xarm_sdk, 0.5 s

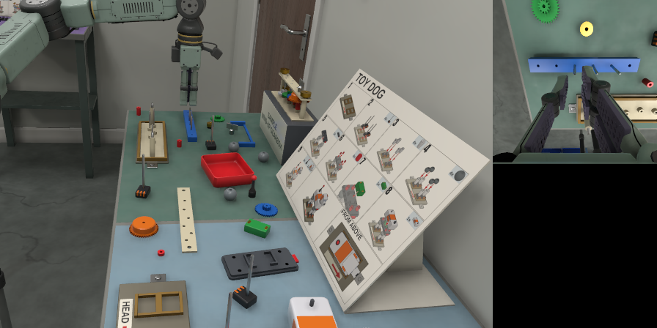R 576 407 82, 0 0 -100, 28 -96 0, 18. Base. Camera 814 -733 497, -5 89 -46, 99 10 10
arm.set_servo_cartesian([575.8, 407.4, 82.5, -180.0, -0.2, 16.3])
arm.set_gripper_position(128)
base.move(0.0, 0.0, 0.0)

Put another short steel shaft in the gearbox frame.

arm.set_servo_cartesian([575.8, 407.3, 64.1, -179.9, -0.3, 16.3])
